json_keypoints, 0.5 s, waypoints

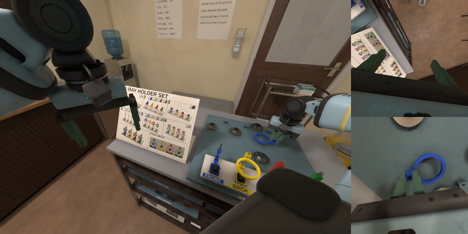R 318 -674 910, 0 -1 -100, 91 41 0, 15. L 432 4 1161, 0 0 -100, 0 100 0, 110. Base. Camera 179 -40 1357, 72 -37 -59, -45 -89 0
{"right": {"points": [317.2, -673.1, 1029.9, 301.6, -680.8, 909.9, 333.8, -666.5, 909.9]}, "left": {"points": [431.9, 4.3, 1280.7, 432.1, 69.2, 1160.6, 432.1, -60.8, 1160.8]}, "base": [0.0, 0.0, 0.000]}

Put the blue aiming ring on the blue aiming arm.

{"right": {"points": [329.6, -602.4, 1111.3, 320.7, -613.5, 991.3, 339.1, -591.8, 991.3]}, "left": {"points": [431.6, 4.8, 1280.8, 431.8, 69.6, 1160.7, 431.9, -60.4, 1160.9]}, "base": [0.0, -0.1, 0.000]}
